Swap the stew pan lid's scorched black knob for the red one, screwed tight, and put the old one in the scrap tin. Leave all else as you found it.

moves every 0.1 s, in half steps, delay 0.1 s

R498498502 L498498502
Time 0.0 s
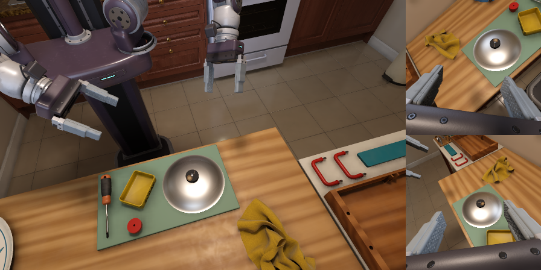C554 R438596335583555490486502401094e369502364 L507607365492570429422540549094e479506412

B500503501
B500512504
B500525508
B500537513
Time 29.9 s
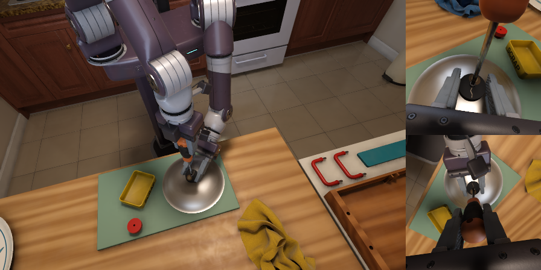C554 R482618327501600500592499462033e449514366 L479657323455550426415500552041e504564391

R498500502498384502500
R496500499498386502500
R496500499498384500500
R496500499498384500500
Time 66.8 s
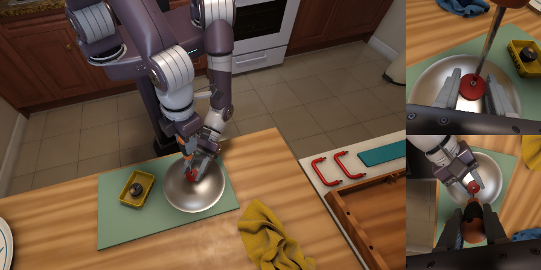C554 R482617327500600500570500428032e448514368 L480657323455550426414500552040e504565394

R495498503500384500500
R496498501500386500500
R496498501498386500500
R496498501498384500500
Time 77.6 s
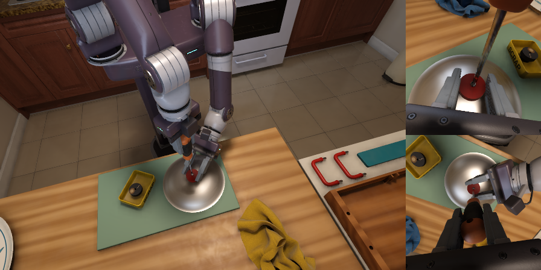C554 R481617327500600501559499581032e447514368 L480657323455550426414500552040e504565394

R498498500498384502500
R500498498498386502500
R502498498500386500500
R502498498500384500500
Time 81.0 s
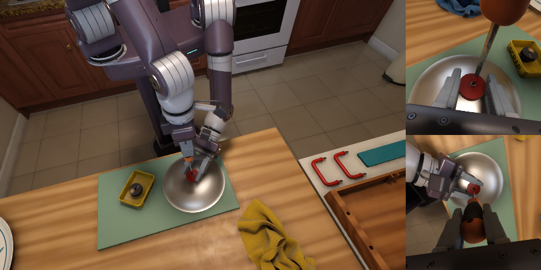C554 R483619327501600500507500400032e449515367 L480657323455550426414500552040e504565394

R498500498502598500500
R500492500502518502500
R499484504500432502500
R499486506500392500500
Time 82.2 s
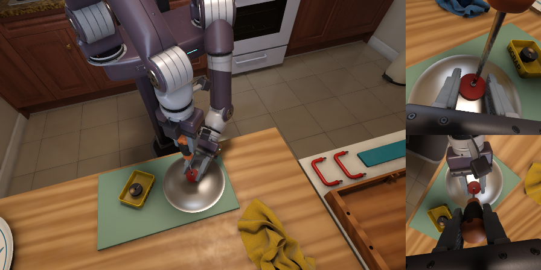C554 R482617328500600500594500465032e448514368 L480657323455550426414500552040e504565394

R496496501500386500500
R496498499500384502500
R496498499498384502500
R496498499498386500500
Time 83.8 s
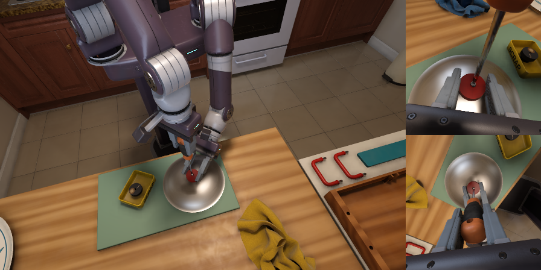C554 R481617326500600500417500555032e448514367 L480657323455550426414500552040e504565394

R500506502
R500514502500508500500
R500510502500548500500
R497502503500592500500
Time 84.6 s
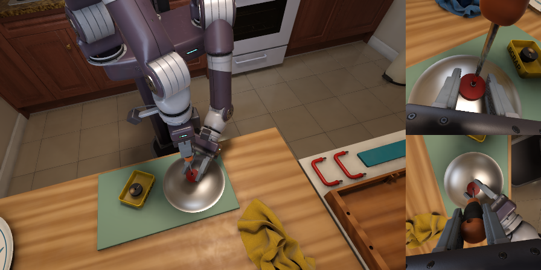C554 R481619327500600500481500598032e448515367 L480657323455550426414500552040e504565394

R499500504500616500500
R501500504500616498500
R501500504500614500500
R501500504500614500500
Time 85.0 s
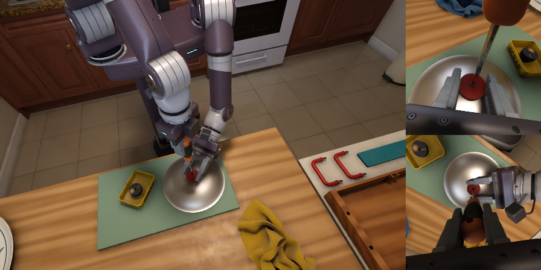C554 R481619327500600500563500578032e448515367 L480657323455550426414500552040e504565394

R502500502500616500500
R502500502500616500500
R502500500500616500500
R502500500500616500500
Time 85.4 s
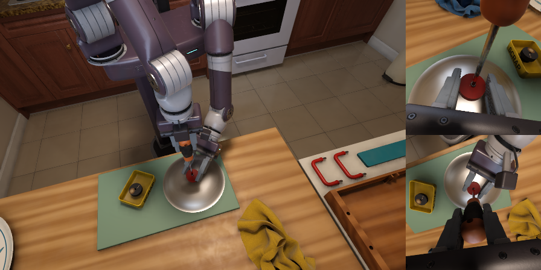C554 R482619328500600500600500503032e448515368 L480657323455550426414500552040e504565394

R502500500500616500500
R502500500500616500500
R500500498502616500500
R500500498502616500500
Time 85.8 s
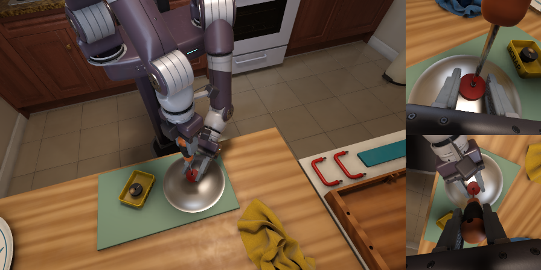C554 R482619328501600500566499425032e449515367 L480657323455550426414500552040e504565394

R500500498502616500500
R500500500502616500500
R498500500502616500500
R498500500502600500500
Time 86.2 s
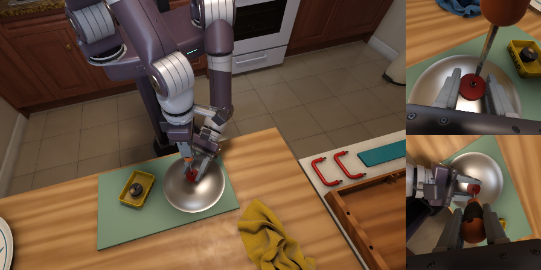C554 R483619327501600500485500401032e449516367 L480657323455550426414500552040e504565394

R500492502500518500500
R501484504500432502500
R501486506500392502500
R499494506500386500500
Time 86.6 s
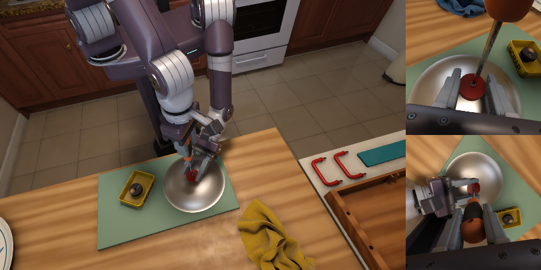C554 R482618327500600500469500405032e449515367 L480657323455550426414500552040e504565394

R499498506500384500500
R499496504500384500500
R497498503500386500500
R495498503500386500500
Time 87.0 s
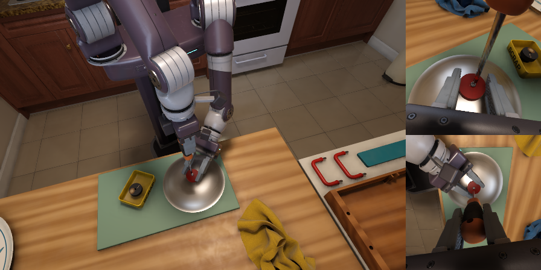C554 R482617327500600500553500415032e448514368 L480657323455550426414500552040e504565394

R495498503500386500500
R495498503500384500500
R495498503498384500500
R496498501498386502500
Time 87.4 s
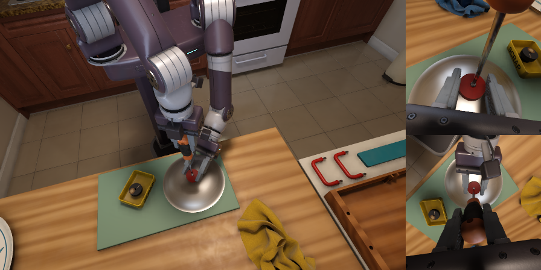C554 R482617328501600501599500486032e448514368 L480657323455550426414500552040e504565394

R496498499500386502500
R496498499500384500500
R496498499500384500500
R498498500498384500500
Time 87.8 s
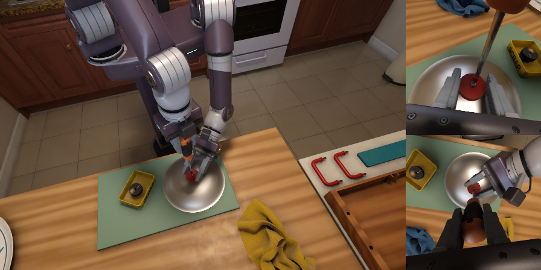C554 R481617327500600500575499566032e447514368 L480657323455550426414500552040e504565394

R498498498498386500500
R498498498498386502500
R500498498498384502500
R502498498500384500500
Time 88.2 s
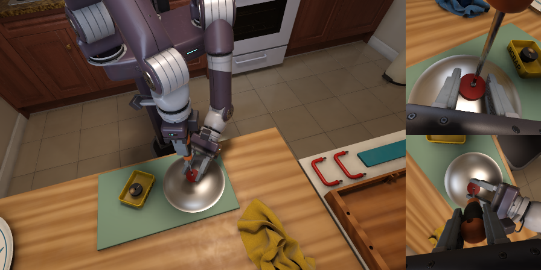C554 R480617327500600500497500600032e447514368 L480657323455550426414500552040e504565394

R502498498500384500500
R502498498498394500500
R502498500498434500500
R500498502500476500500
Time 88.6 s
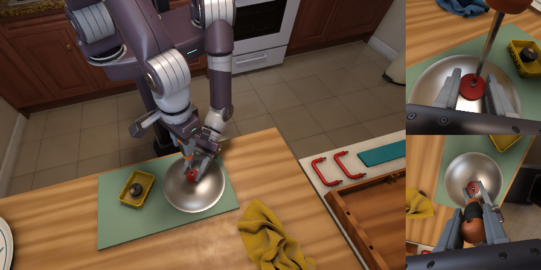C554 R481617326500600500423500564032e448515367 L480657323455550426414500552040e504565394

R500498502
R500498502500500500500
hold
R500506500
R500514500500508500500
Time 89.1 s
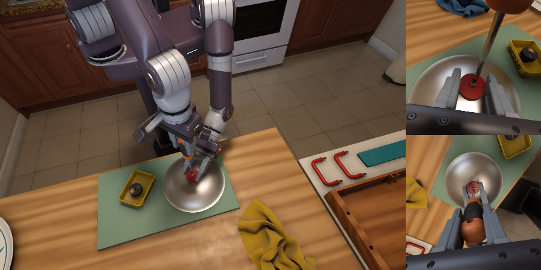C554 R481617326500600500417500555032e448515367 L480657323455550426414500552040e504565394

R500510502500546500500
R497502503500588500500
R497502505500608498500
R497502505500614498500
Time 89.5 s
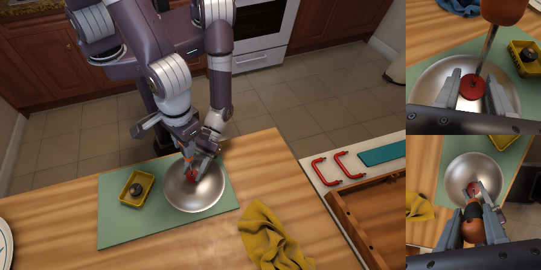C554 R481619326500600500440500580032e448516366 L480657323455550426414500552040e504565394

R499502506500614500500
R501502504500616500500
R501502504500616500500
R499502504500608498500
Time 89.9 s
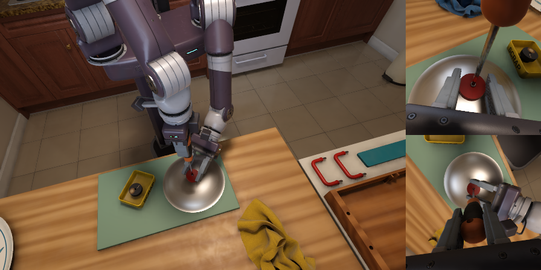C554 R481619327500600500520500598032e448515367 L480657323455550426414500552040e504565394

R499502504500570498500
R500502502500528500500
hold
hold
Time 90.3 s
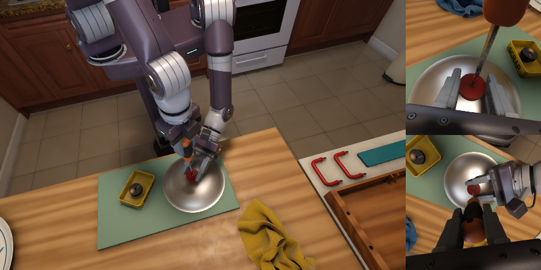C554 R481619327500600500565500576032e448515367 L480657323455550426414500552040e504565394

R498492502498496500500
R498482502498490500500 L499502504500500500520
R492476506495502497500
R485478513492524490500
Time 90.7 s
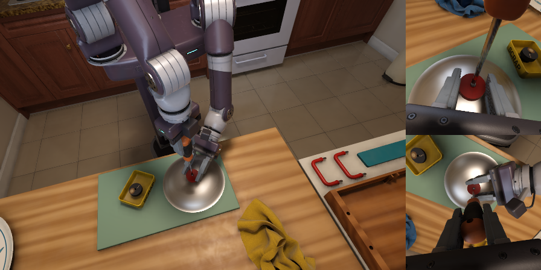C554 R481618327500600500562500578032e447514368 L480657323455550426414500552049e504565394

R471476518486554482500
R457474517483578476500 L498498502
R445480514482588469500
R439490508484594463500 L501496504
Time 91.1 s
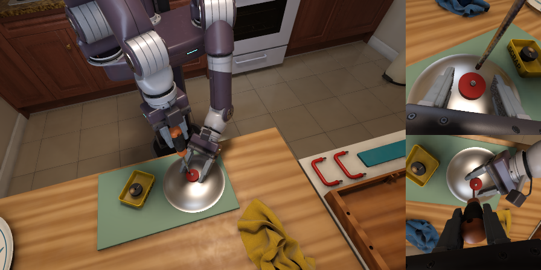C554 R475613330511599487586497551032e439507376 L480657323455550426415500552060e504565394

R434498501487598460500 L511484517
R435502497489594458500 L519470533
R447504498492574465500 L522466538
R469504499494538480500 L520468537
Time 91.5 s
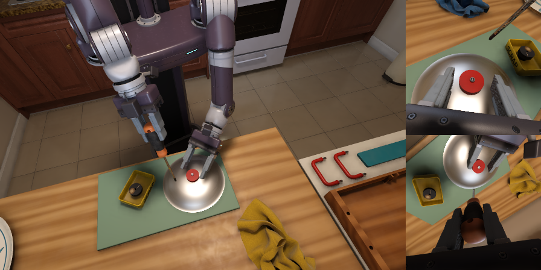C554 R461612330522591465594471484032e428503386 L482654327455550426414500552060e506561396

R488502499497512493500 L519468535
L518470531
L512482521
L504492509
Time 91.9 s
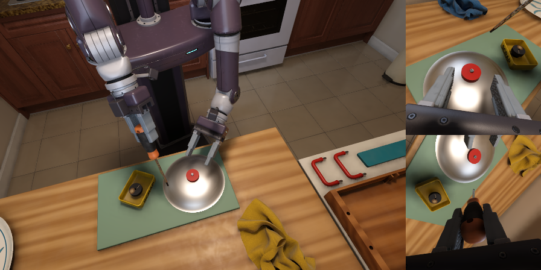C554 R457613330523588458587463469032e425506390 L486647334455550426414500552060e509554401

hold
hold
R502502492498512491500 L509486516
R504506484496528481500 L518472531
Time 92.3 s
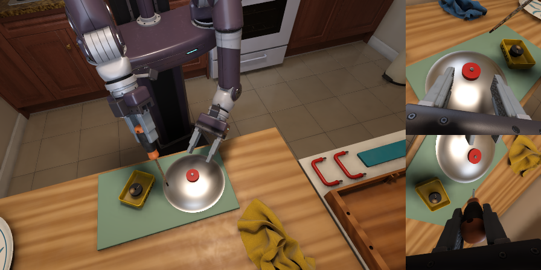C554 R457613330523588458587463469032e425506390 L487647335455550426414500552060e509553401

R501512480495546466500 L522466538
R494516474494560454500 L522464540
R482520473494568445500 L518468537
R467522476495570443500 L514474528
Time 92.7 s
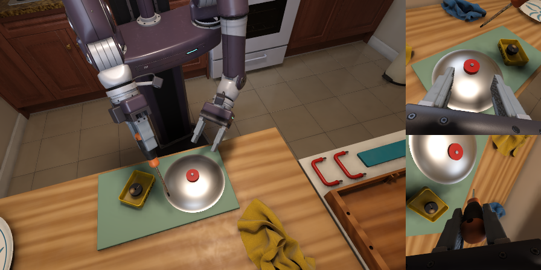C554 R458616325527581448562444446032e425510388 L491640342455550426414500552060e512546407

R455524480495570441500 L509484516
R449526482495566439500
R438530486494564435500
R430534490493560431500
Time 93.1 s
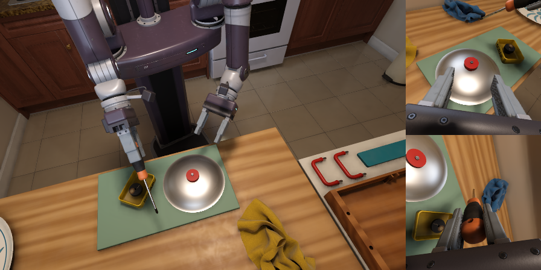C554 R449621320528566430499427431032e425518382 L494637346455550426414500552060e513542409

R423538495495556425500
R420540498496552421500
R420548502497550415500
R421554504497544413500e411616404
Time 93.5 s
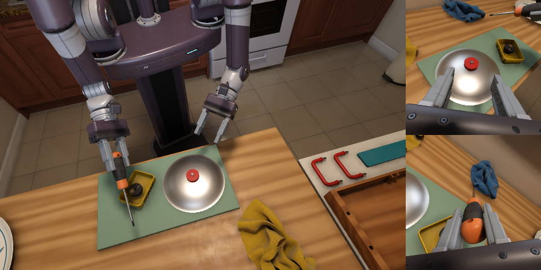C554 R434630318528547416436445447032e417534372 L494637346455550426414500552060e514542409

R424562507495534423500e387634392 Le501500496
R426578508489526434500
R436586510482516455500
R452584514480508473500 L499496504
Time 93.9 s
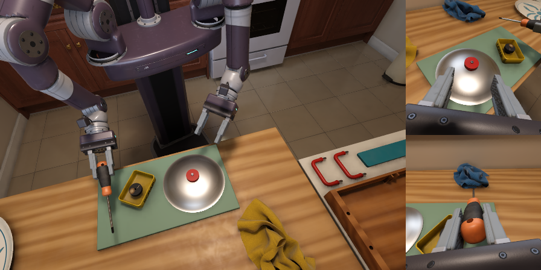C554 R418643318527527408405489469032e395561357 L494637346455550426414500552060e514542409

R470578514481504483500
R485572511484502490500
R494554507491500496500
R497534503494500499500
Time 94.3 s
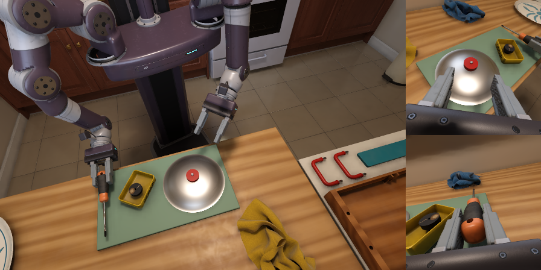C554 R411661320527508404404501473032e385589363 L493637346455550426414500552060e514542409

R500516502
hold
hold
hold
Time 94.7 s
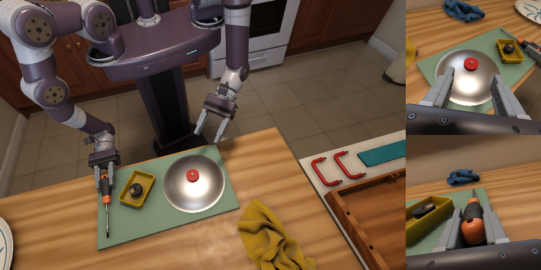C554 R410666320527506404404501473032e385595364 L493637346455550426414500552060e514542409

R502498502500500500521
hold
hold
hold
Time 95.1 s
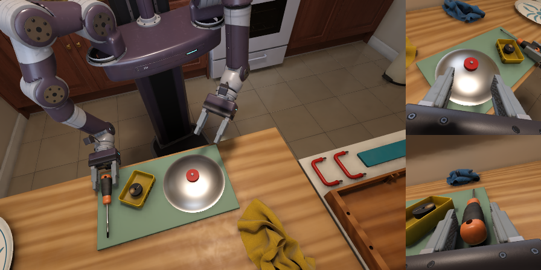C554 R410666320527506404404501473053e385595364 L493637346455550426414500552060e514542409

R501496504
R495494521
R489490540
R484480562
R479472575
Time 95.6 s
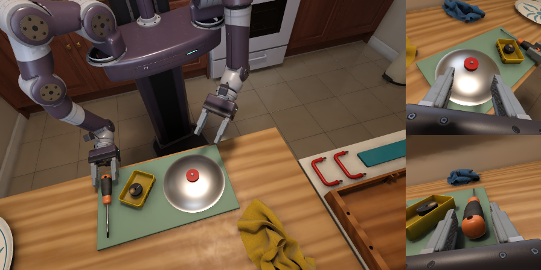C554 R409665324526506404404501474053e382595368 L493637346455550426414500552060e514542409

R479464575
R482458568
R488462553500500502500
R494474536
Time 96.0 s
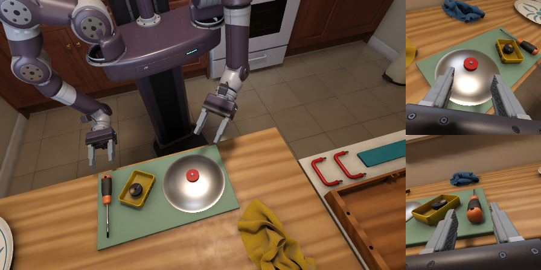C554 R405657340526506404403501474053e368589388 L493637346455550426415500552060e514542409

R498486518
hold
hold
hold
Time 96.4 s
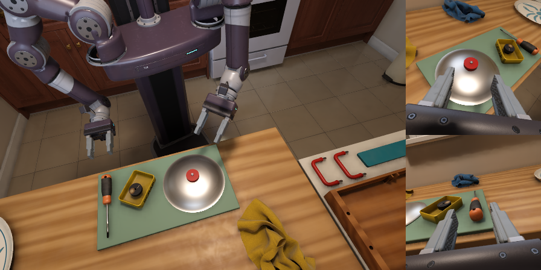C554 R404654344526506404403500474053e365586397 L493637346455550426414500552060e514542409

hold
hold
hold
hold
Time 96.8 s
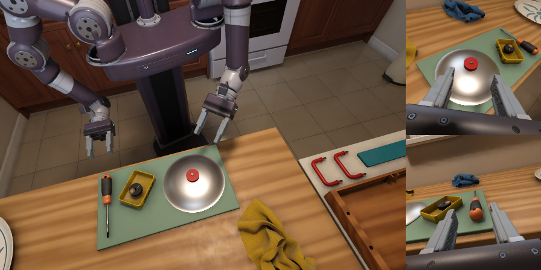C554 R404654344526506404403500474053e365586396 L493637346455550426414500552060e514542409

hold
hold
hold
hold
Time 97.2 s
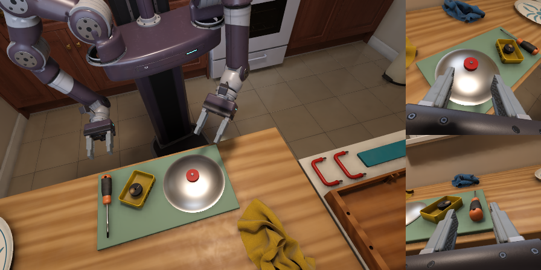C554 R404654344526506404403500474053e365586396 L493637346455550426414500552060e514542409

done
